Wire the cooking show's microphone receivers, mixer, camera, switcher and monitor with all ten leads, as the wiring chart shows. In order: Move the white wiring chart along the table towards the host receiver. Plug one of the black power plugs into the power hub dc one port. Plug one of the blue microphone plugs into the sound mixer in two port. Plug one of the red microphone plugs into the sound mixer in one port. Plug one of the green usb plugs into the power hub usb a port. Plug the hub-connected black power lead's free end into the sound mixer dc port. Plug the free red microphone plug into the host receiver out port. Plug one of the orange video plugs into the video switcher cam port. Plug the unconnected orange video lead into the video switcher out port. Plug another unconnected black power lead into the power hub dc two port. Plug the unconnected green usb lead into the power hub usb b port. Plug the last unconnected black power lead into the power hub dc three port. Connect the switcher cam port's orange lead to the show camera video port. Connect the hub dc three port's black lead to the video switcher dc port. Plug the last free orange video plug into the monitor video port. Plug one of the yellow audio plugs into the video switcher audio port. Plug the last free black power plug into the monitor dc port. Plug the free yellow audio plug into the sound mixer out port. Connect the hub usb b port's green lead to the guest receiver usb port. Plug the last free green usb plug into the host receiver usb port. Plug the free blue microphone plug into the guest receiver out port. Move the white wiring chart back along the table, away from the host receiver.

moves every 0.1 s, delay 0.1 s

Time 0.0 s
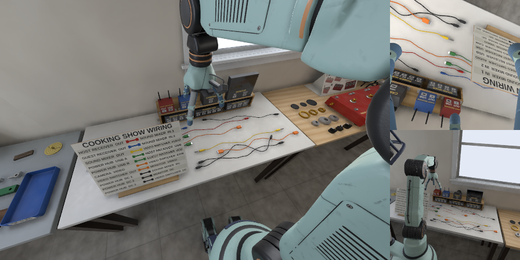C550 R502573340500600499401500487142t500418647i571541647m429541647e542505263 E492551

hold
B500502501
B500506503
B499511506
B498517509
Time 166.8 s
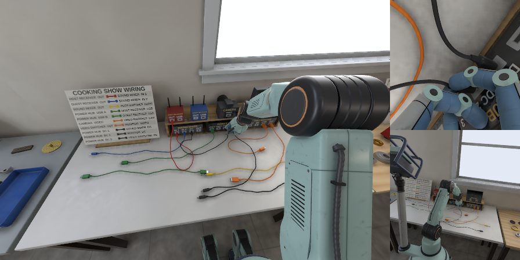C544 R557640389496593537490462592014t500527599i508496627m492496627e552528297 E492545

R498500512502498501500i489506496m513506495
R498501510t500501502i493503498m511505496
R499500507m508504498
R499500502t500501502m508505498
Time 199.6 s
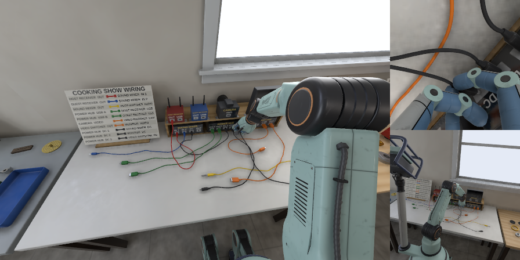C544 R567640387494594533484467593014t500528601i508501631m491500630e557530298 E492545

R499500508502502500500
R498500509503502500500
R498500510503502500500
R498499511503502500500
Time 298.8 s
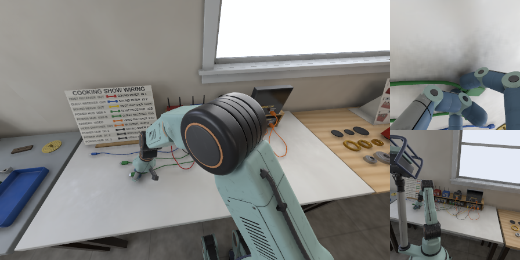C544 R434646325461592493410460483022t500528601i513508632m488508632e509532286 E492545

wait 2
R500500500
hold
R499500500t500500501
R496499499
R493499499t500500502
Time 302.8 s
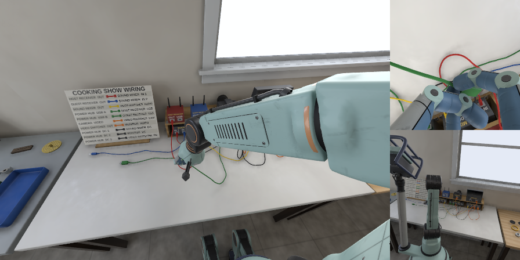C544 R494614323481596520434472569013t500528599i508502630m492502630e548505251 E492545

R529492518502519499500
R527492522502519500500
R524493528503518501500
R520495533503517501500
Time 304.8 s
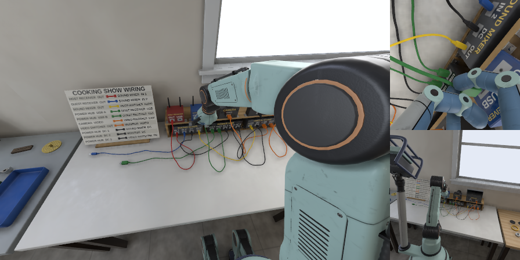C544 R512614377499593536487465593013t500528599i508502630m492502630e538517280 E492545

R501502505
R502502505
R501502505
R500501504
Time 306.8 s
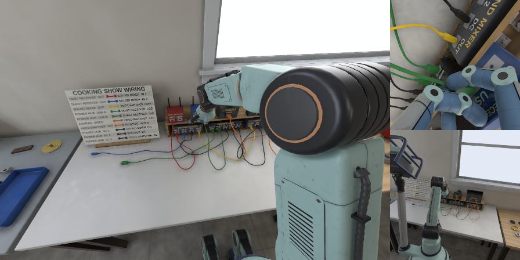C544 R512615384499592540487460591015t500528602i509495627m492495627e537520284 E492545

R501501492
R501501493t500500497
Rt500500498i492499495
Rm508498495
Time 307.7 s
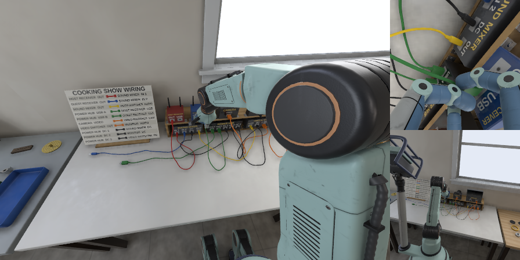C544 R512615380499592540487461591003t500501626i512507633m488507633e538518281 E492545

R500497496t500484508i501502500m499501500
R500490493499497499500t500489505i500499499m501499499
R500482489498494499500t500491504i499498499
R498479479497490499500t500497501
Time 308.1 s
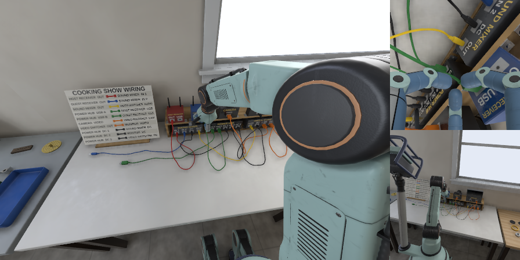C544 R512610377498592538483462591015t500484633i513508633m487508633e539516278 E492545

R493482469496486498500t500501500i499499500m501499500
R483488468495483497500t500502499
R474494473495482498500t500502499
R465499477495482498500
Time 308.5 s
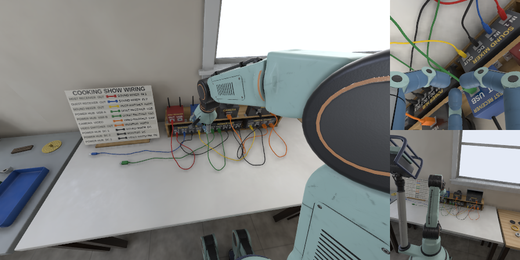C544 R505605364493595532460468586013t500485633i513508633m488507633e540512270 E492545

R461500480496483499500
R459501481497483500500
R460501481497482500500
R459502481496482500500
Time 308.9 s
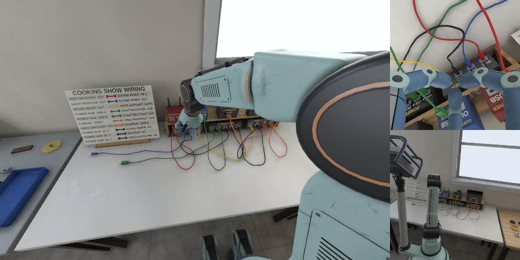C544 R487605355487596524438473574013t500486633i513508633m488507633e537512270 E492545

R458503483497482500500
R459507486498482501500
R459512488498482501500
R459515491498482502500
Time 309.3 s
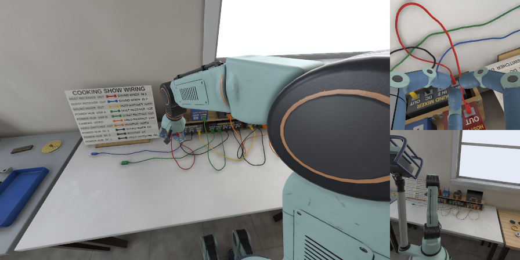C544 R469608349481597516420475555013t500486633i513508633m488507633e530516274 E492545

R459517493498482502500
R459518493498482503500
R458518493499482503500
R459517494500483503500
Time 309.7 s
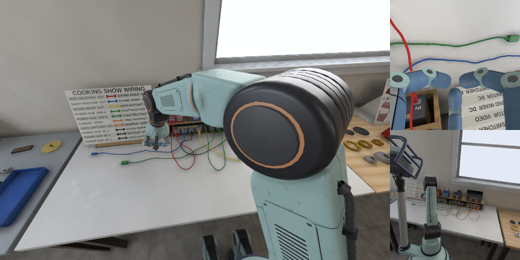C544 R450616345475597507409474532013t500486633i513508633m488507633e520522281 E492545

R458517493500483504500
R458517493500482504500
R459517494500482504500
R458519493500483505500
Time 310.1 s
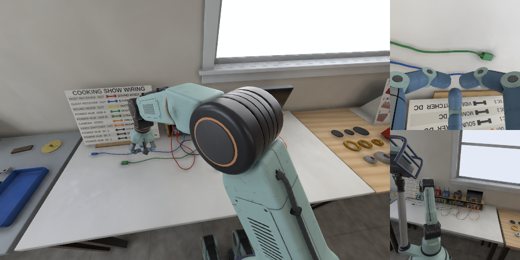C544 R432623342470595499405470507013t500486633i513508633m488507633e509532286 E492545

R460520494501484505500
R464525495501484506500
R471528496501485506500
R483526498501489504500
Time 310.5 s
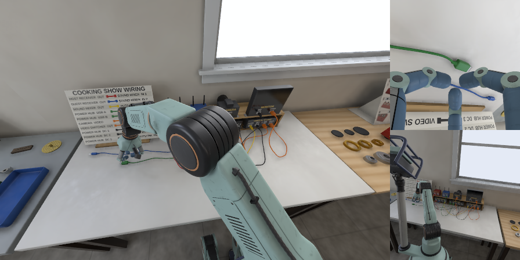C544 R416634340464593492409463483013t500486633i513508633m488507633e500544291 E492545

R493521499501494502500
R498512500500497502500
R500504500500499501500
R501500500
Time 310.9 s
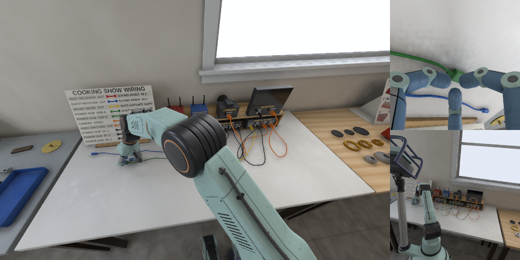C544 R414640339462592490411461477013t500486633i513508633m488507633e498548292 E492545

hold
Rt500506504
Rt500509503
Rt500515494
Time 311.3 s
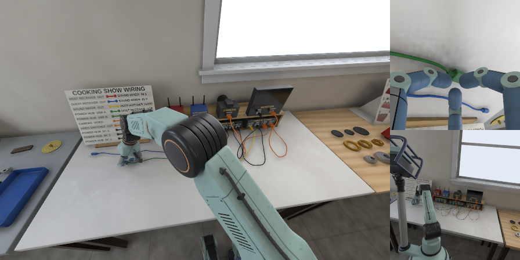C544 R414640339462592491411461478010t500490636i513508633m488507633e498547292 E492545

Rt500517490
Rt500517489
Rt500515488
Rt500514487
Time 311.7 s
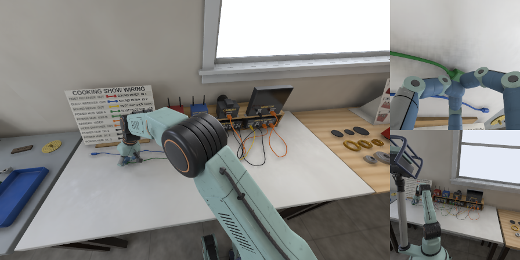C544 R414640339462592491411461478010t500510624i513508633m487508633e498547292 E492545

Rt500513486
Rt500512485
Rt500510486
hold
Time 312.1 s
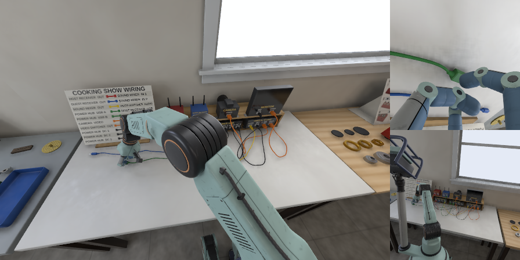C544 R414640339462592491411461478020t500525606i513508633m488507633e498547292 E492545

hold
R501501500t500501498
R502502501
R504503501t500500501
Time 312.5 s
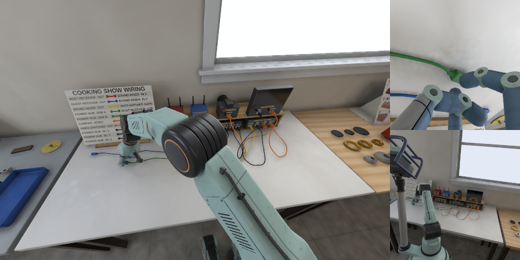C544 R414640339462592491411461478022t500528601i513508633m488507633e498547292 E492545

R504504500
R504504500t500500501
R504504500t500500498
R504504501t500499497
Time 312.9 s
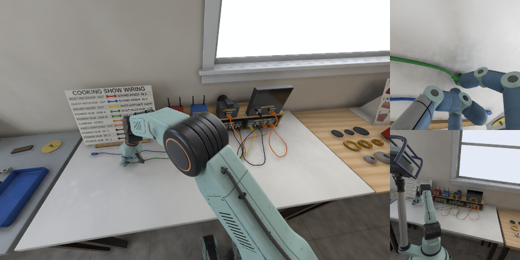C544 R416642340462592491411461478022t500528602i513508633m488507633e499547293 E492545

R503505501
R501506500
R500506499
R500506499t500500501
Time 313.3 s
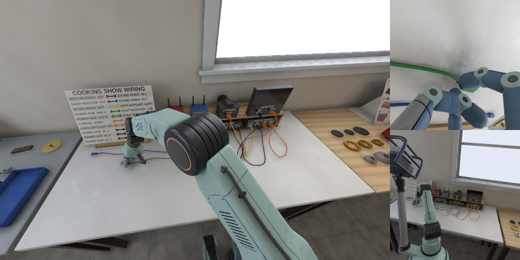C544 R417644340462592491411461478021t500527599i513508633m488507633e499547293 E492545

R500505500t500501501
R500505500t500501502
R499505500t500501502
R500506500
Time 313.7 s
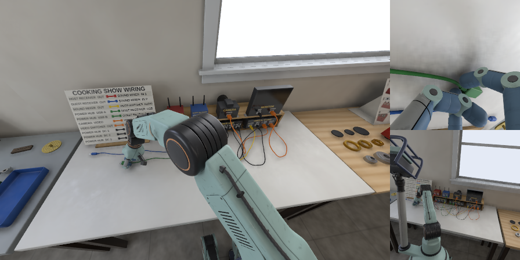C544 R417646340462592491411461478022t500528602i512508632m488507632e498548294 E492545

R500500500t500499498
hold
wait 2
R500500500
hold
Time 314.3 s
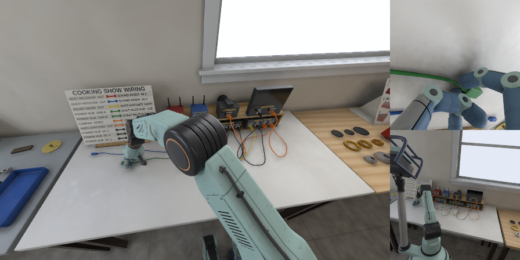C544 R417646340462592491411461478021t500527599i512508633m488507633e498548294 E492545

R499500500t500501501
R494499500t500501502
R492499499t500501502
hold
R499500500t500499498
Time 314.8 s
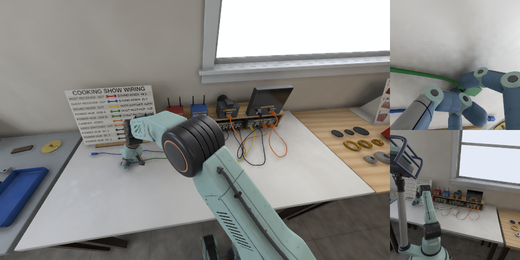C544 R415646339462592491411461478022t500528602i513508633m488507633e497549293 E492545

hold
Ri494496501m506496501
Ri493495498m508496498
Ri491495495m509495495
Ri490494491m510494491
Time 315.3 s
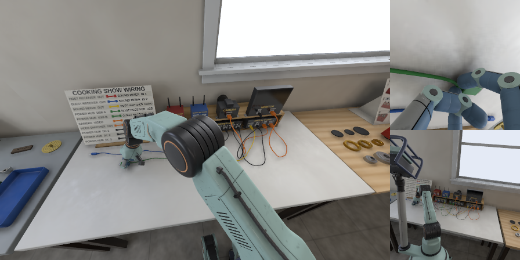C544 R415646340462592491411461478015t500527599i509505633m491504633e497549294 E492545

Rt500501501i489496492m510495492
Rt500501502m510497494
Ri491500495m509499495
hold
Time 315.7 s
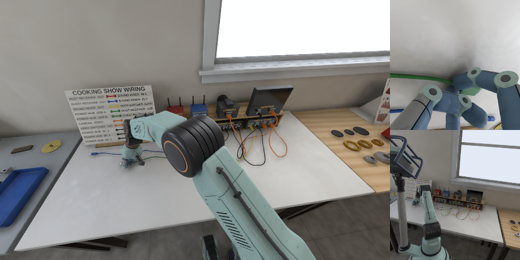C544 R415646339462592491411461478014t500528601i508501631m492501631e497550294 E492545

Rt500500498
Rt500499498
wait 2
R502488498500501500500
R506476493500502499500
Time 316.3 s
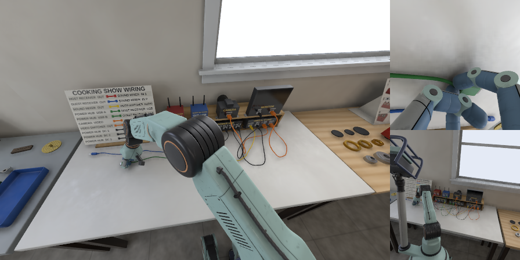C544 R415644339462592491411461478013t500527599i509501631m492501631e498548293 E492545

R517472483499506498500
R528476473499511497500
R533481467499514496500
R535486465498515496500
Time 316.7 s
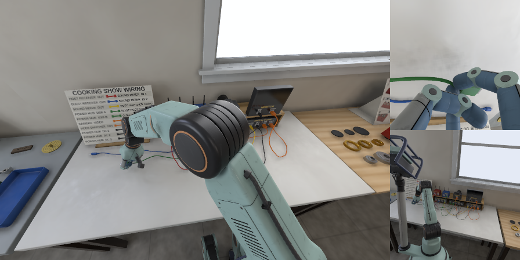C544 R425634329464593496407464492013t500527599i509501631m492501631e507532284 E492545

R537488468498516496500
R540487471499517495500
R540487476499517496500
R540487482499518496500
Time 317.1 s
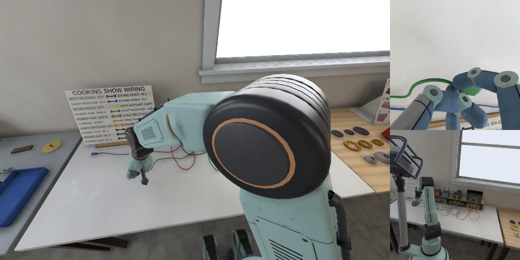C544 R443628316469595503406469517013t500527599i509501631m492501631e520518273 E492545

R540488488499518496500
R540488491499518497500
R539488494499518497500
R538488496500518497500
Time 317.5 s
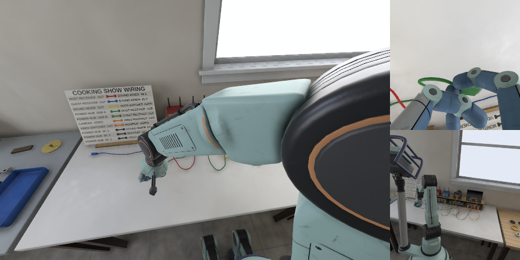C544 R460623312474596510413473542013t500527599i509501631m492501631e533511264 E492545

R538488499501518498500
R537488501501518498500
R535489504501518498500
R532489508501518499500
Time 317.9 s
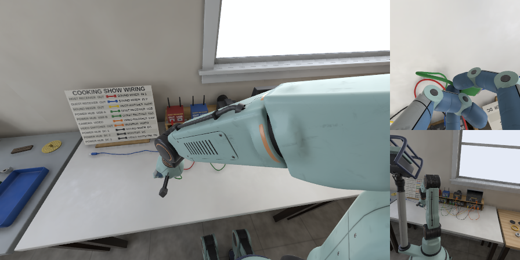C544 R476617312480596518428473564013t500527599i509501631m492501631e543506255 E492545

R528490513501518499500
R524490518502518499500
R517491524503518500500
R511492531503518501500
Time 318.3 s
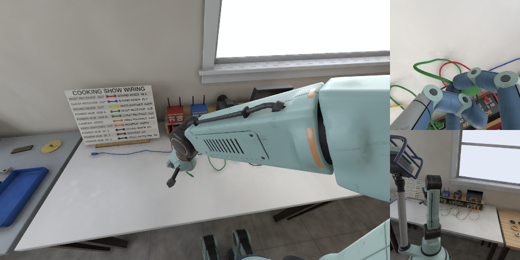C544 R487613320486596525447471580013t500527599i509501631m492501631e547505252 E492545

R504494540503517501500
R496496546503516501500
R489497549503514501500
R484498549503513501500
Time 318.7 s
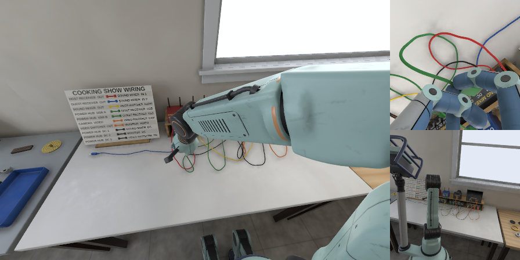C544 R486611339491595531469468589013t500527599i509501631m492501631e540508261 E492545

R483499549503512501500
R483500549503511502500
R486502548503509502500
R491505546503507501500
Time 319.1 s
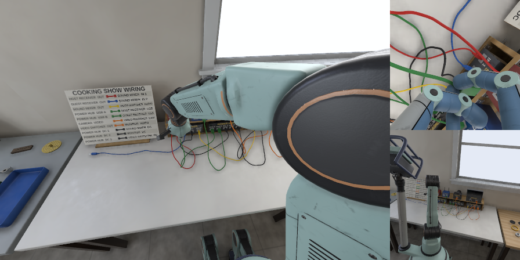C544 R480611360495594535485465592013t500527599i509501631m492501631e531516275 E492545

R497507536
R500507525502501501500
R501504512
R500501503
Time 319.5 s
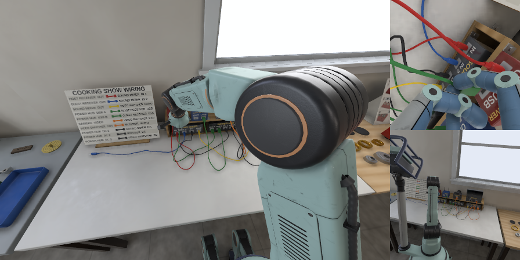C544 R480614372495593537489463592013t500527599i509501631m492501631e527521282 E492545

hold
hold
R499500503499499501500
R499500506499498502500
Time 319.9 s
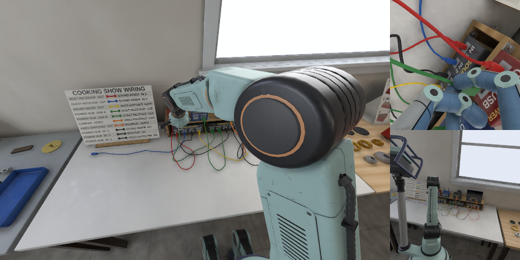C544 R480614373494593537488463592013t500527599i509501631m492501631e527521282 E492545

R500502507499498501500
R502503506
R502503505
R501502504
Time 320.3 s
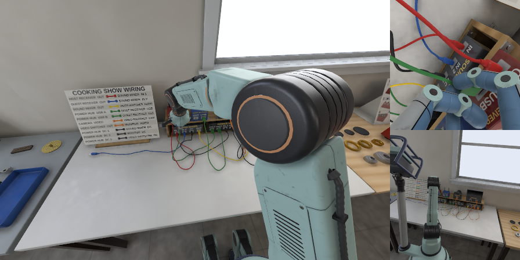C544 R480615375493593536487464592013t500527599i509501631m492501631e527523284 E492545

R500501504
R499500503
R499499502
R500499502
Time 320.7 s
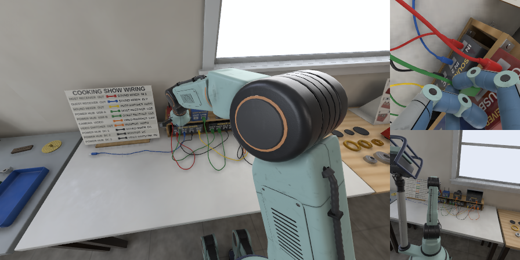C544 R480615376493593536487464592013t500527599i509500631m492500631e527523285 E492545

hold
hold
hold
R499500504
R499500507501501500500
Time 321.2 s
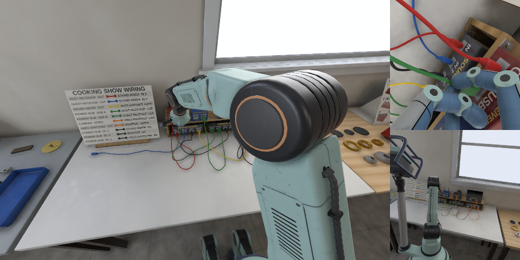C544 R480615376493593536487464592013t500527599i509500631m492499631e526523285 E492545

R499500508
R499500509
R499500510501501501500
R499500511502501501500
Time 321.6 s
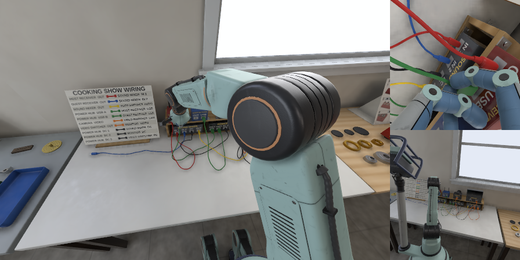C544 R480615379493593536488463592014t500527599i509496629m492496629e526524287 E492545

R499500512t500501502i492505498m507504498
R499501510501501500500t500500499
R499501509i493507499m507506499
Ri492507499m507506499
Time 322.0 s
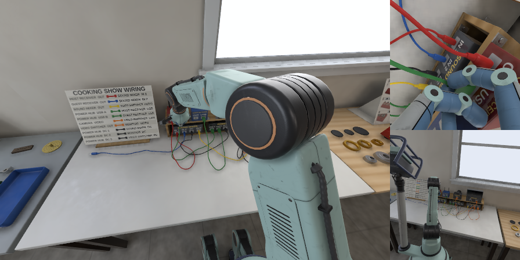C544 R479614381493592538489461592017t500527600i509493627m492493627e525525288 E492545

R500501503
R501501498t500500501i495505500
R502501493
R502501491
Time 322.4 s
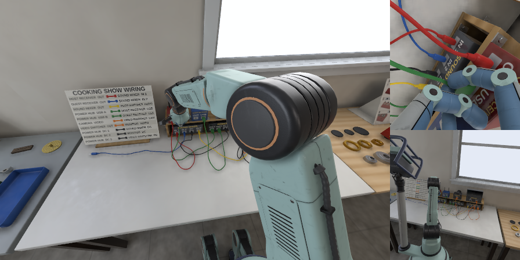C544 R480614379493592539489461591014t500527599i509496629m492496629e526523286 E492545

R501501494t500501502i494500497m507501497
Ri493497495m507498495
Ri493497496m507498495
Rt500500498i493499496m507499495
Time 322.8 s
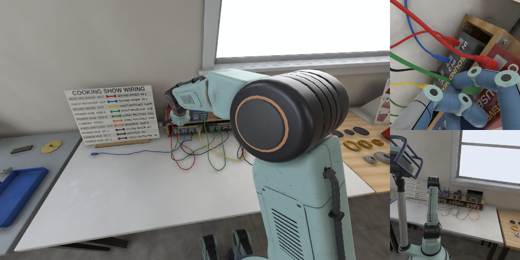C544 R480615377493592539490461591014t500528601i510500631m493500631e527523285 E492545

R500500497t500489512i500504502m498505502
R500500496t500463530i504507502m493508502
R500500495t500464529i504507502m493509502
R501499496i504506501
